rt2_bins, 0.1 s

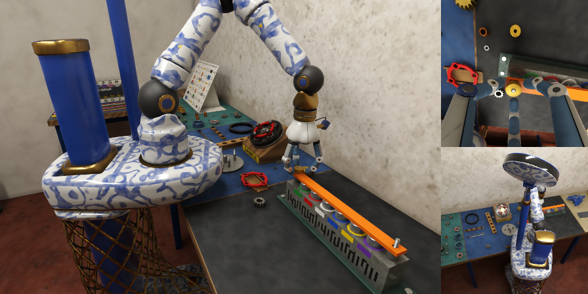R 452 -39 131, -1 -1 -100, 0 -100 1, 39, tips 0 -29 147, 22 13 147, -24 13 147. Base. Camera 225 -709 509, 0 91 -41, 100 -2 -4

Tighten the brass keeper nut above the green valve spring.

0 128 127 128 129 128 170 187 128 128 128 128 128 128 128 128 128 128 128 128
